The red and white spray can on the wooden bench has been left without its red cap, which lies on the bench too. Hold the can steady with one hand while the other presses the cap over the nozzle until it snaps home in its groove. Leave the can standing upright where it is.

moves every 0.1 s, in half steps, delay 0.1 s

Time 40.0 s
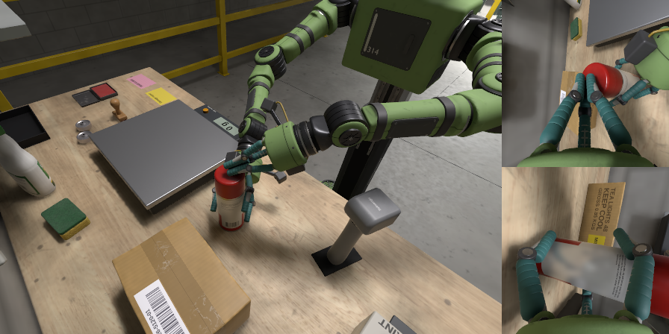C544 R497625340484534408544419462090e519587459 L496592345413550499525544587005e614556355

L500518500
L500522500502500500497
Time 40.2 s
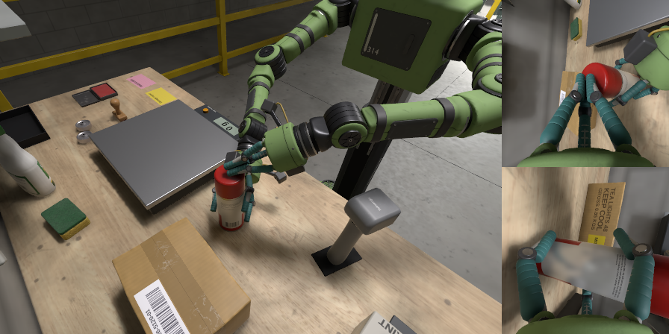C544 R497625340484534408544419462090e519586459 L496592345413549499524544587003e614557355

L500526500
L500530500
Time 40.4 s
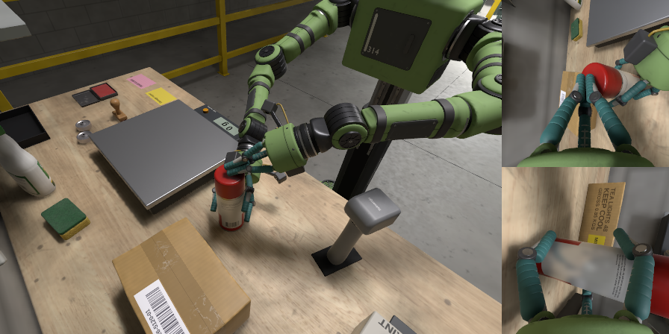C544 R497625340484534408544419462090e519586459 L496592345412548499524544587002e614557355

L500536500499500496500
L500540498
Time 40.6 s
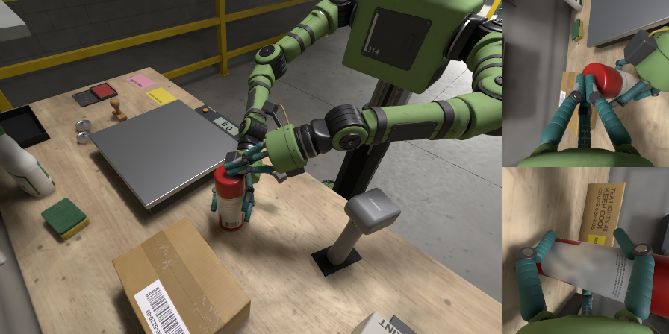C544 R497625340484534408544419462090e519586458 L496592345412547499523544587002e614558355

L500544498
L500550498
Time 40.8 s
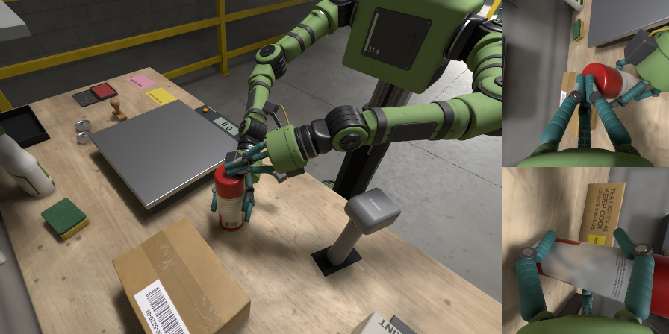C544 R497625340484534408544419462090e519586458 L496593345412547499523545587002e614558355

L502554500
L502558498
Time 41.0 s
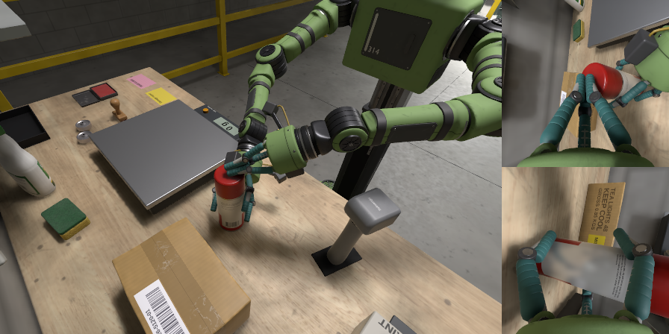C544 R497625340484534407544419462090e519586458 L496593345411546499522545586002e615558355

L500562498
L498568498
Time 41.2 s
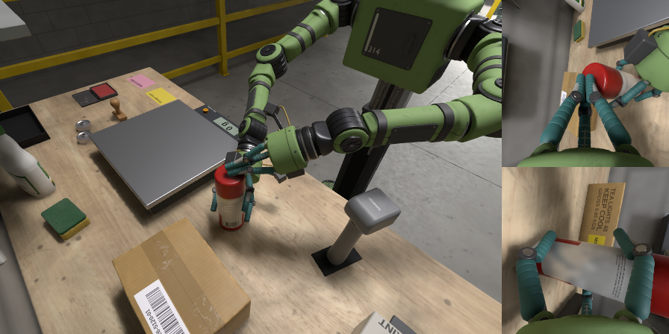C544 R497625340484534407544419462090e519586458 L496593345411545499522545586002e615559355

L498572498
L498576498
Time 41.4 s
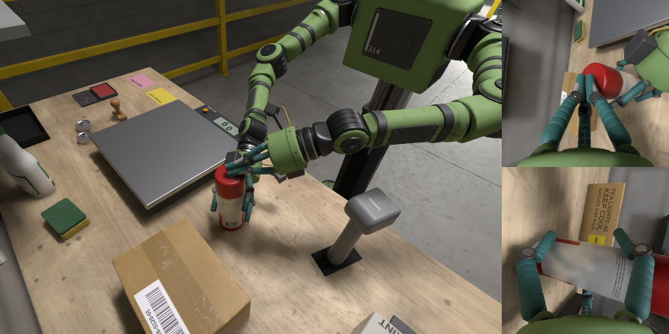C544 R497625340484534407544419462090e519585458 L496593345410544499522545586002e615559355

R493506497 L493506495500500498500
hold
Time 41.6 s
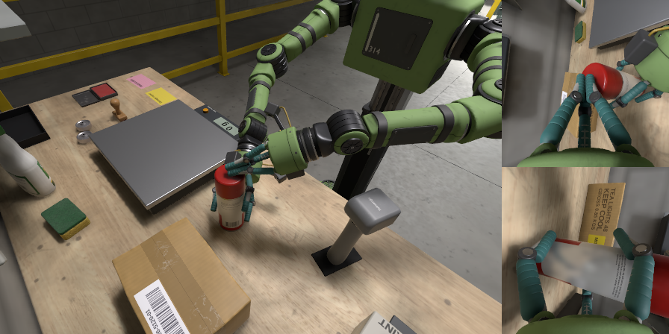C544 R497625340484534407544419462090e519585458 L496593345410544499521546586002e615559355

hold
R493506497500500500500
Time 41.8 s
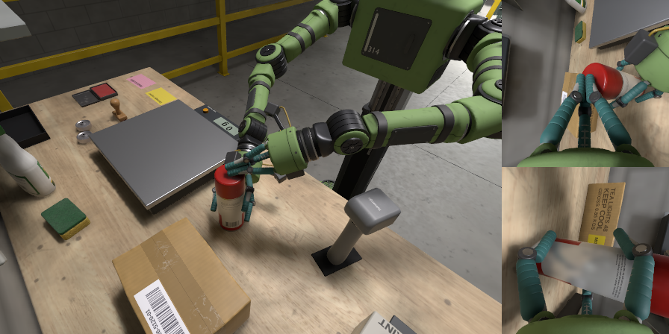C544 R497625340484535408543418462090e519586458 L496593345410544499522545586002e615559355

hold
L495508497
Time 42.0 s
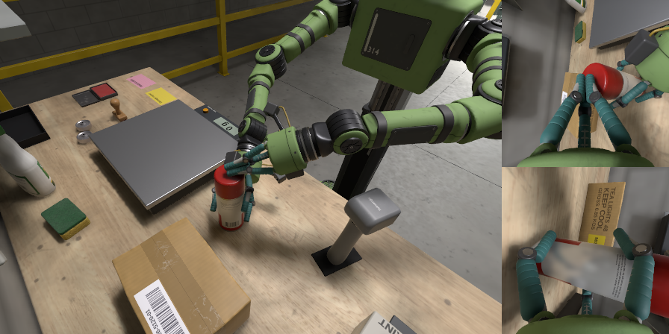C544 R497625340484534407544419462090e519586458 L496593345410544499522545586002e615559355

R498504498
hold
hold
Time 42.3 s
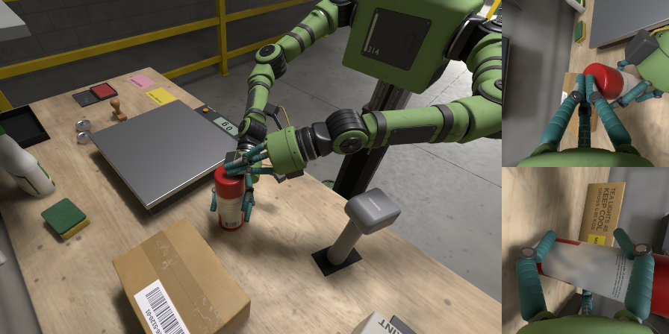C544 R497625340484534408544419462090e519586458 L496593345410544499522545586002e615559355

L498508498500500498505
R498504498500500500512
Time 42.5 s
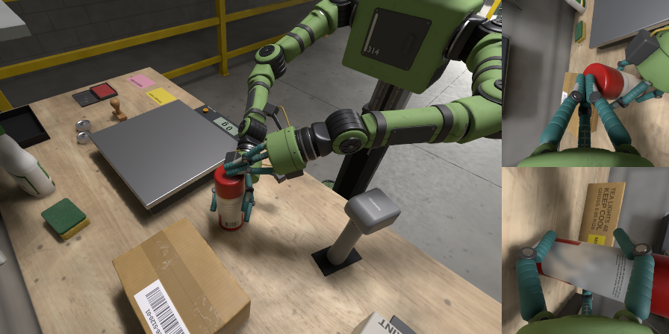C544 R497625340484534407544419462090e519586459 L496593345410544499522545586002e615559355

hold
hold
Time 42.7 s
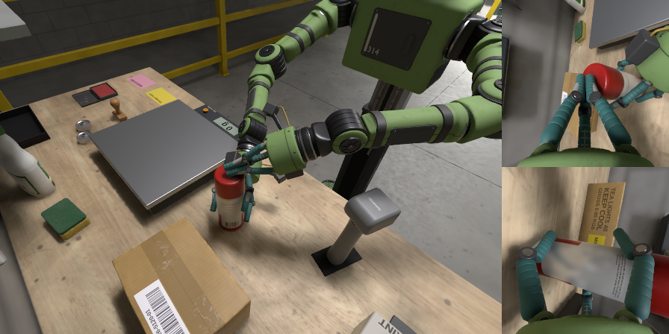C544 R497626340484535408544419462098e519586459 L495593345410544499522545586002e615559355

hold
R498498502 L500506498
